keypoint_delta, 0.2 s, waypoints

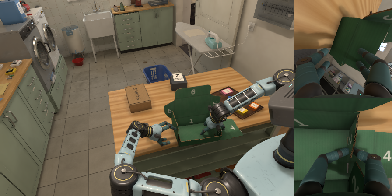R 309 838 742, 0 94 35, 99 -6 16, 0, tips 19 8 121, 19 21 130, -19 70 129, -19 -59 133. L 59 777 663, 76 56 32, 43 -81 41, 69, tips 19 43 131, 19 -43 131, -19 -42 131, -19 42 131. Base. Camera 1756, -5 62 79, 100 8 0

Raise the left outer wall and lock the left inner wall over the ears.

R497508501506500501506498501t500512491i500477492m500500500r500502501 L500501500502496502498503498t500499500i500500500m500500500r500501500 B500500500
